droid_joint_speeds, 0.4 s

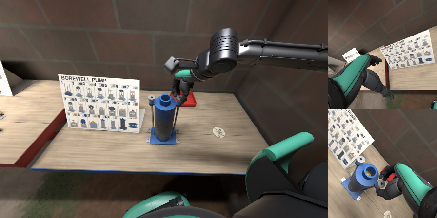R joints 139 75 -120 140 72 -73 68, 409 -206 1036, -2 1 -100, 100 -2 -2, 30, tips 15 24 125, 23 69 125, 6 70 125, -10 40 66, -22 39 59. L joints 92 62 -40 120 79 -109 47, 425 247 1210, 0 0 -100, -100 0 0, 96, tips 15 12 123, 21 -106 124, 4 -106 125, -13 -107 122, -28 -104 102. Torso joints 253. Base. Head -20 40. Camera 129 -29 1307, 64 -26 -72, -34 -94 4

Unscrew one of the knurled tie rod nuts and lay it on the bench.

[-0.16, -0.94, 0.12, -0.39, 0.44, -1.06, 2.25, 0.68, 0.000, 0.000, 0.000, 0.000, 0.000, 0.000, 0.000, 0.000, 0.000, 0.000, 0.000, 0.000, 0.000, 0.000, 0.000, 0.00, 0.00, 0.00, 0.00, 0.00, 0.00, 0.00, 0.00, 0.000, 0.000, 0.000, 0.000, 0.000, 0.000, 0.000, 0.000, 0.000, 0.000, 0.000, 0.000, 0.000, 0.000, 0.000, 0.000, 0.000, 0.000, 0.000, 0.00, 0.00]
